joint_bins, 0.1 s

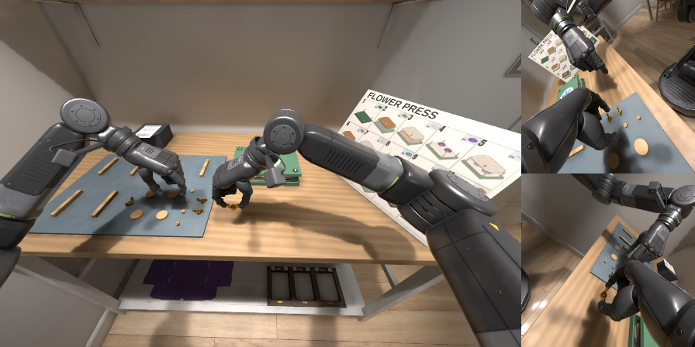R joints 96 20 -70 97 95 -71 -13, 458 70 101, 1 3 -100, 3 100 3, 16, tips 15 25 124, 15 69 125, 6 45 63, -10 41 57, -22 41 51. L joints 79 49 -42 89 107 -98 -50, 501 239 99, -1 -3 -100, 2 100 -3, 28, tips 15 -17 125, 15 -76 125, 6 -43 74, -10 -40 66, -22 -39 59. Torso joints 168. Base. Head 0 30. Camera 180 1 436, 76 0 -65, 0 -100 0

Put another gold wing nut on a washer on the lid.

127 134 129 131 131 127 125 4 128 128 128 128 128 128 128 128 128 128 128 128 128 128 128 124 125 126 131 124 134 131 73 128 128 128 128 128 128 128 128 128 128 128 128 128 128 128 128 128 128 128 128 128
